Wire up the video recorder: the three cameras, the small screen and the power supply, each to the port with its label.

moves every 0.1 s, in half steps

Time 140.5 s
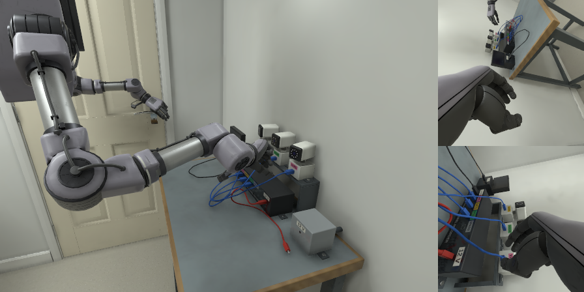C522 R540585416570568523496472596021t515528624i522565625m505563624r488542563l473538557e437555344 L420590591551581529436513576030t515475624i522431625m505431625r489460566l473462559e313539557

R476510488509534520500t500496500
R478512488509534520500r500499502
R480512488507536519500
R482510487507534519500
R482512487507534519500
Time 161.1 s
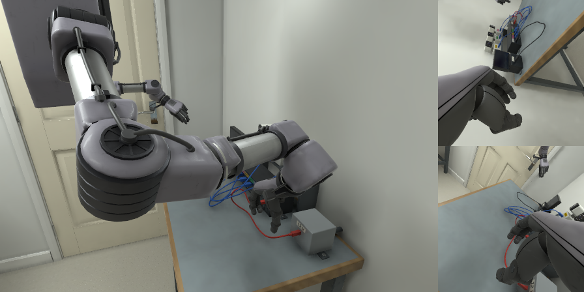C522 R530597371502600502460499592061t515509624i524585625m505585625r489540566l473538559e473532311 L452590574551581529436513576030t515475624i522431625m505431625r489460566l473462559e345539541

hold
hold
hold
hold
hold
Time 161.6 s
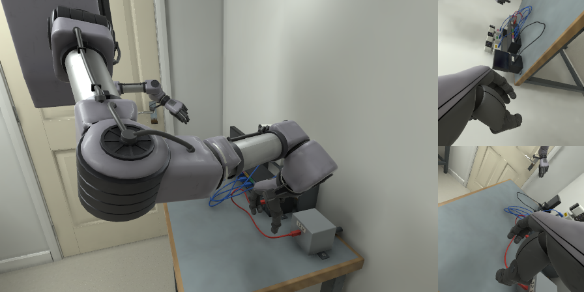C522 R530597371502600502460499592062t515508624i524585625m505585625r489540566l473538559e473532311 L452590574551581529436513576030t515475624i522431625m505431625r489460566l473462559e345539541

hold
hold
hold
hold
hold
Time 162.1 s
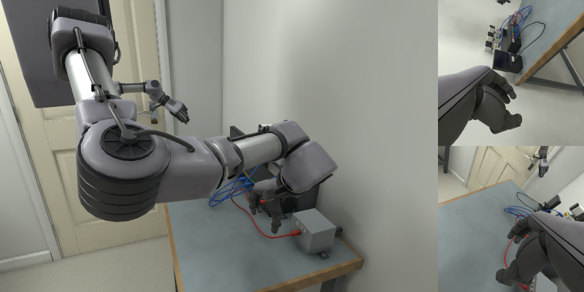C522 R530597371502600502460499592062t515508624i524585625m505585625r489540566l473538559e473532311 L452590574551581529436513576030t515475624i522431625m505431625r489460566l473462559e345539541

done
